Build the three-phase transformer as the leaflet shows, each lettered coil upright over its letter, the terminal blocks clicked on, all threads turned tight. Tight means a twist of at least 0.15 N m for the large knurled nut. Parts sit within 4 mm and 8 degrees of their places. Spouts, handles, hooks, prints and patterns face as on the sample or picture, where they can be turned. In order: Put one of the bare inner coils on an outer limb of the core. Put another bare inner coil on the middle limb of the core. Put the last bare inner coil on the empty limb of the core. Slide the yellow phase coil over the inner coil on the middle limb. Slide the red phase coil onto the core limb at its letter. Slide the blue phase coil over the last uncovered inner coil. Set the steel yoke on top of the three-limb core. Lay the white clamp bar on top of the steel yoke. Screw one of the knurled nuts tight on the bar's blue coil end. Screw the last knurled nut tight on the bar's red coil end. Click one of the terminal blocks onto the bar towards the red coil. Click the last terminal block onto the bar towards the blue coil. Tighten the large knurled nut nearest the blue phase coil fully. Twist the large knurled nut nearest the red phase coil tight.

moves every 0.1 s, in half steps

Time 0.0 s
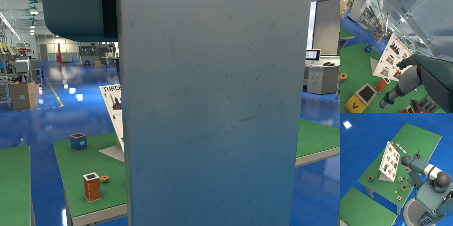C514 R480568449484588545481453586096t515488623i521606624m504606625e481472462

Rt500501500i500499500m500499500
R491498504500496500500t500512501i500488501m500488500
R474494512499490498500t500511501i500487501
R451488523499482496500t500514501i500487501m500488500
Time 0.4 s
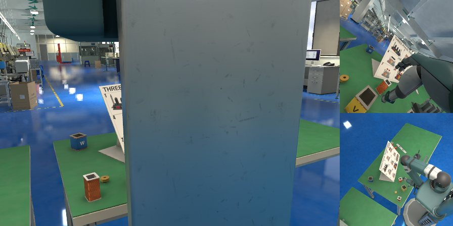C514 R477567451483588544477453585081t515498624i521594625m504596625e479470462

R427484529500474494500i500499500m500494500
R408482530500468492500t500512501i500493501m500496500
R397482525500466492500t500504500i500497500m500495500
R392484518500466492500m500495500
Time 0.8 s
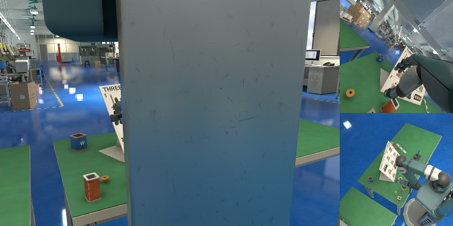C514 R458564457479589540456455578065t515508625i521588626m504589625e464456458

R392486510500468492500i500499499
R392488503501468494500t500506500i500498500m500498500
R390490495501468494500t501522497i500487499m500493499
R390490486501470494500t500506500i500495500m500497500
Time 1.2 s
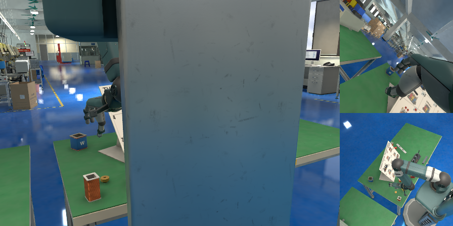C514 R436562457476590536437457565048t516519624i521580625m504583625e450445449

R391492481501470494500t500493500i500502500m500501500
R393494475501470494500i500507500
R394494469502470492500
R402494465501474494500
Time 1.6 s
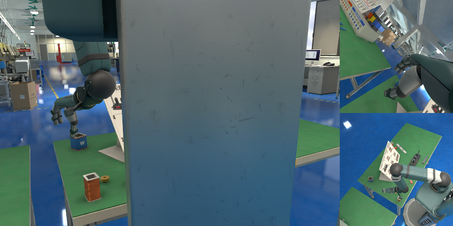C514 R414561452474591532423460550063t515508625i521586625m504586625e439438437

R412496465501476496500
R434500469501482496500
R455500476500488498500
R473498485500492500500
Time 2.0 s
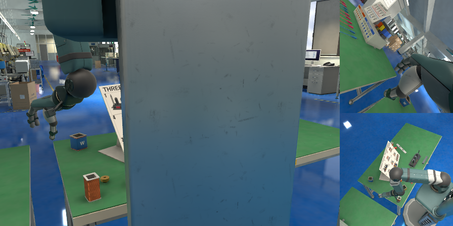C514 R402560447472591529417462541063t515508625i521586625m504586625e434435429

hold
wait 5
R500500500
hold
B498500497
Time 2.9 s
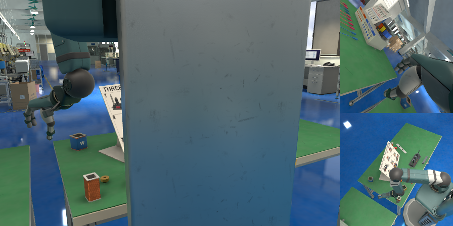C514 R401560446472591529417462540063t515508625i521586625m504586625e433435428

B492500489
B484500476
R502498499 B475501463
B468501452
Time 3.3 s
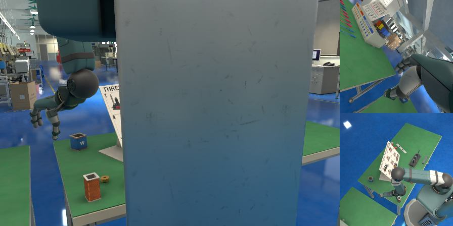C514 R405560446473591530419462544063t515508625i521586625m504586625e438435427

R504500501 B461502443
R502500500 B455503435
R502500500500500500500 B450503427
B447504423
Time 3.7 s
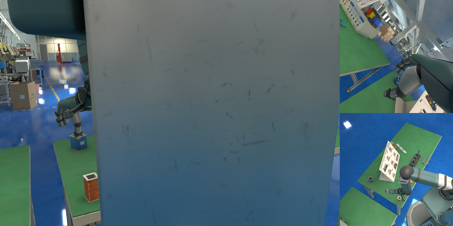C514 R426560446480591535429462559063t515508625i521586625m504586625e452435421

B445504419
B443504417
B443504419
B445504419
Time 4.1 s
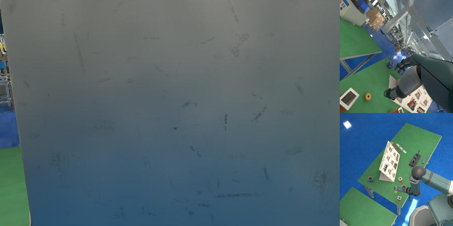C514 R449560440488591539445462574063t515508625i521586625m504586625e469435409

B448504423
B452504430
B456503438
B463502448
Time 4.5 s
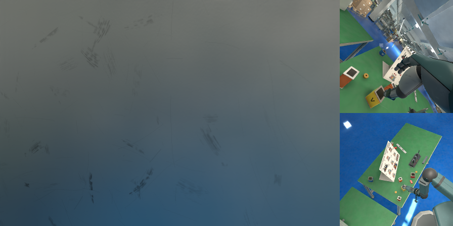C514 R468560430497591540461462584063t515508625i521586625m504586625e481435396

B470502458
R500500502 B478501467
B485501479
hold
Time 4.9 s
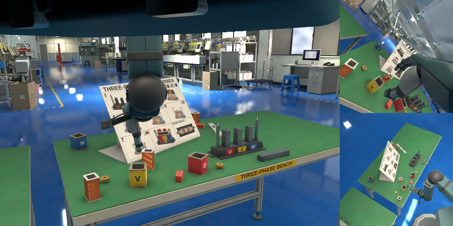C514 R475560424501591541469462587063t515508625i521586625m504586625e485435388

R498500500
hold
hold
hold
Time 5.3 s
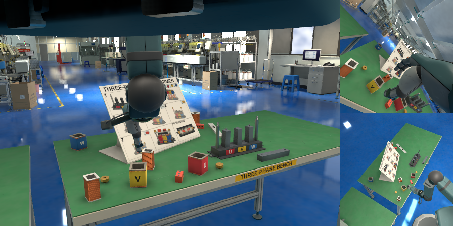C514 R475560423500591540469462587063t515508625i521586625m504586625e485435388

hold
R500504500 B500500500
R500516500e500516500
R500534500e500534500
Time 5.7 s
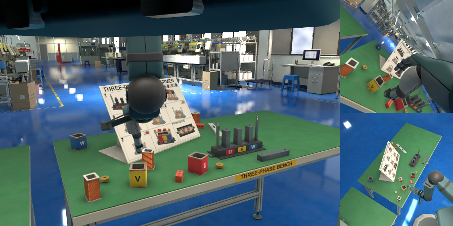C514 R475562423500591540470462587063t515508625i521586625m504586625e485436388

R500548500e500548500
R500556500e500556502
R500552500e500552502
R500544500e500544500
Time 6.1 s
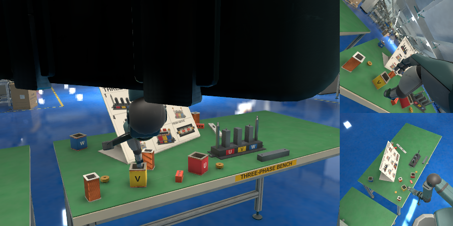C514 R475572423500591540469462587063t515508625i521586625m504586625e485447388

R500542500e500542500
R500538498e500538500
R500526500e500526498
hold
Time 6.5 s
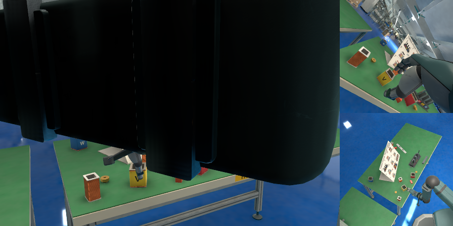C514 R475580423500591540469462587063t515508625i521586625m504586625e485454388

hold
hold
hold
hold
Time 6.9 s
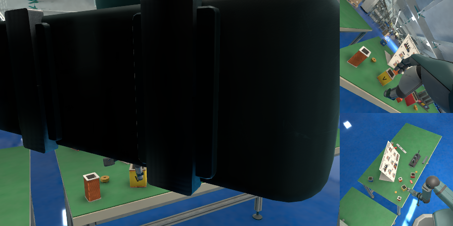C514 R475580423500591540469462587063t515508625i521586625m504586625e485454388

R484500506494496499500
R465500514489492495500
R441498522482486491500
R424500524476482490500
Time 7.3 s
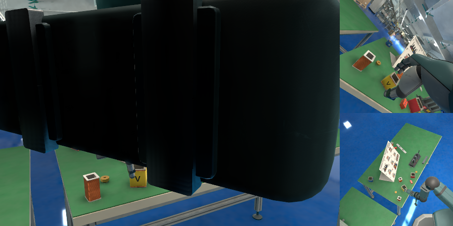C514 R467580426502595532462471588063t515508625i521586625m504586625e481451386

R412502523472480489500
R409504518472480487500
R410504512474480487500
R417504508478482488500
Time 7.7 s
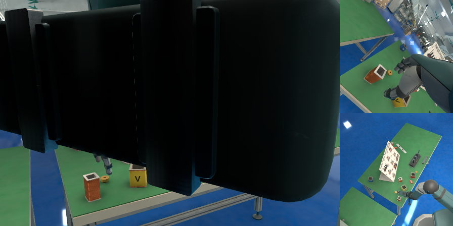C514 R449581429507599514448492585063t515508625i521586625m504586625e472445382

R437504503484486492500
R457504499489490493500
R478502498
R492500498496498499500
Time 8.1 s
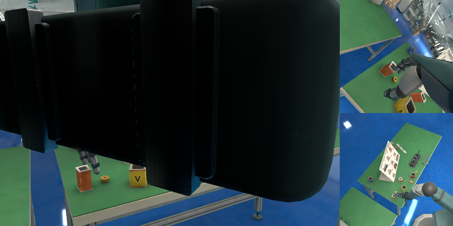C514 R442582429510599508443500582063t515508625i521586625m504586625e468445380

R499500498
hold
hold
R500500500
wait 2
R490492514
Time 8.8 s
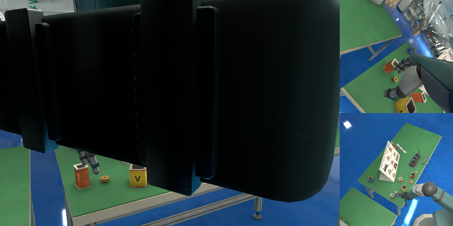C514 R442582429511599507443500582063t515508625i521586625m504586625e468445380

R478482529500502502500
R462472552499504504500
R452472566499504506500
R449490570499504504500
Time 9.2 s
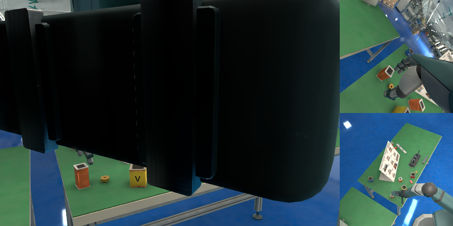C514 R436578437509599506444500583063t515508625i521586625m504586625e467445379

R454512560497504503500
R472526538
R488528515
R497518503
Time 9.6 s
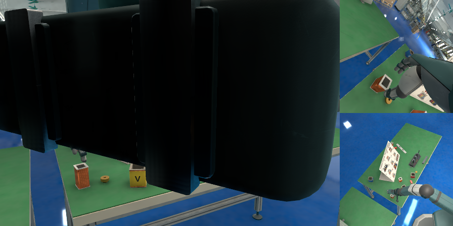C514 R428581447507600504445500584063t515508625i521586625m504586625e465454381

R500508500
R500500500502500500500
hold
hold
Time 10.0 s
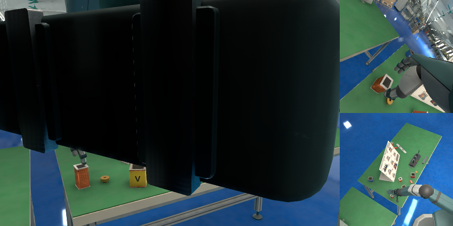C514 R428582447507600505445500584063t515508625i521586625m504586625e465455381

hold
hold
R500512500t500505500i500495500m500495500
R500524498
R500538498t500505500i500495500m500495500
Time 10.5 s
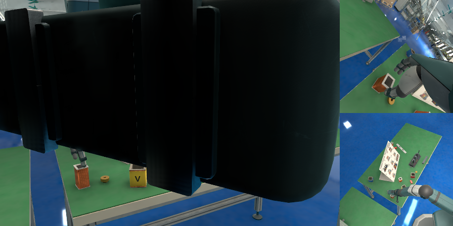C514 R428585447507600505445500584056t515512625i521582625m504582625e464457381

R500542500500498500500t500504500i500495500m500495500
R500536500t500504500i500495500m500495500
R500524500t500504500i500495500m500495500
R500512498500500500500t500504500i500495500m500495500
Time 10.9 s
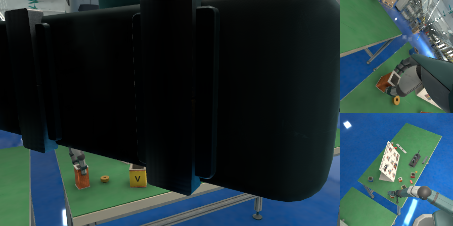C514 R428592447507600505445500583045t515516625i521576625m504576625e464463382

Rt500504500i500495500m500495500
Rt500504500i500495500m500495500
Rt500504500i500495500m500495500
Rt500501500i500495500m500495500
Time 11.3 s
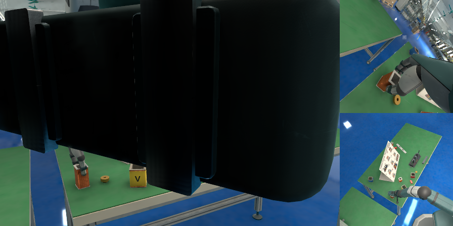C514 R428592447507600505445500583038t516519625i521571626m504571625e464464382

Rt500504499i500498499m500499499
Rt500512498i500494499m500498499
Rt501520495i500491497m500496498
R500496500t501521495i500489497m500494498
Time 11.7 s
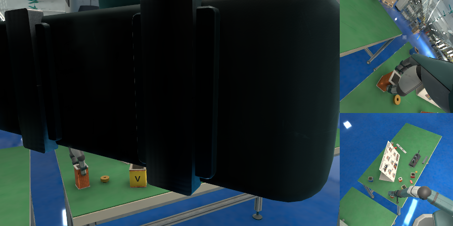C514 R428592447507600505445500583035t515521624i521570625m504571625e464464382

R500482500i499487497m500492498
R500462498502500500500
R502432492505500503500
R506408485509500504500
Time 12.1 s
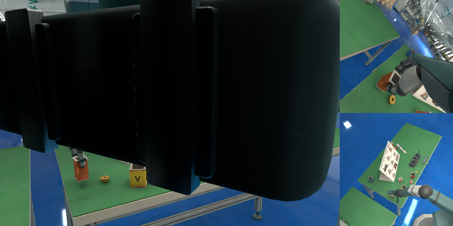C514 R428583446506600507445497583035t515521624i521570625m504571625e464457381

R508392475515498508500
R513394464520498509500
R517412451526498513500
R520436445527498515500
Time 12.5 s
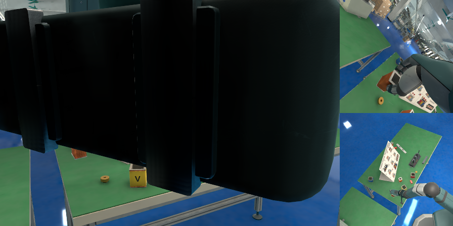C514 R431563439498597523445480581035t515521624i521570625m504570625e467438376

R518466453524498512500
R513486466516498508500
R507498481509500504500
hold
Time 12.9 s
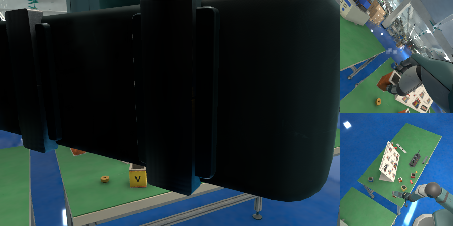C514 R433560433493594533446468578035t515521624i521570625m504570625e467434374

hold
R500498500500500500500
R500498500
B504500499
B511500498
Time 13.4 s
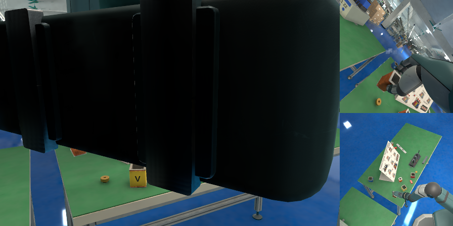C514 R433560433493594533446468578035t515521624i521570625m504570625e467434375

B520500496
B528500494
B536500491
B543500490
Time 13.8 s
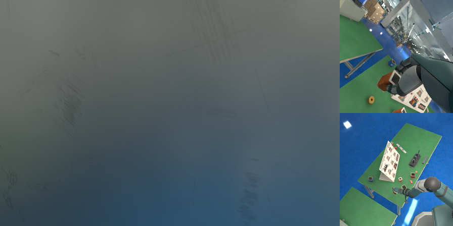C514 R439560441493594533447468578035t515521624i521570625m504570625e474434384

B550499488
B556499487
B561499487
B566499488
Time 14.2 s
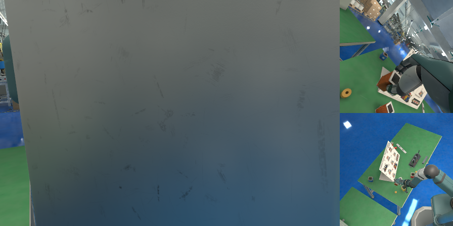C514 R458560464494594534450468580035t515521624i521570625m504570625e489434403

B570499486
B573499485
B575499485
B576499484
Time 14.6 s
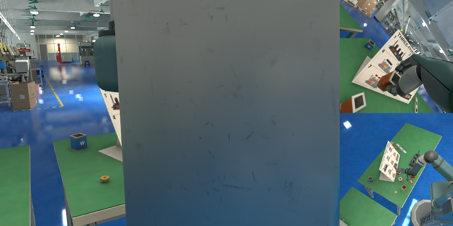C514 R481560490496594534453468582035t515521624i521570625m504570625e509434428

B576499484
B575499484
B573499485
B571499485
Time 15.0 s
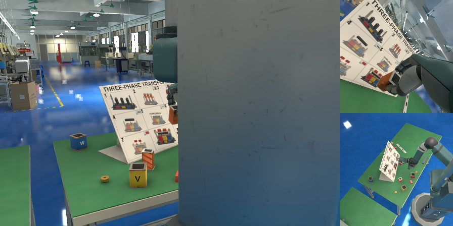C514 R503560513497594534456468584035t515521624i521570625m504570625e532434453

B568499486
B563499487
B558499489
B552499490
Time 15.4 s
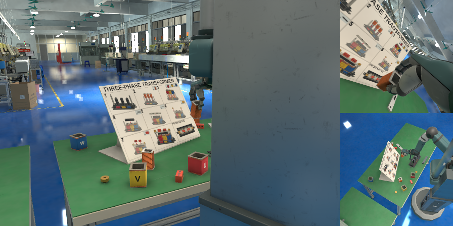C514 R529560538498594534460468586035t515521624i521570625m504570625e552434474

B545499491
B538500493
B530500495
B523500496
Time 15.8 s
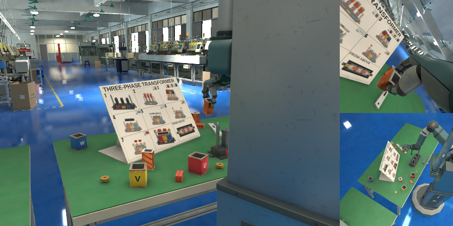C514 R543560551499594534462468587035t515521624i521570625m504570625e565434486

B514500496
hold
hold
hold
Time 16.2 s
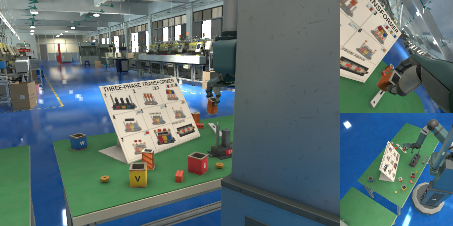C514 R547560553499594534463468587035t515521624i521570625m504570625e568434489

hold
hold
hold
hold
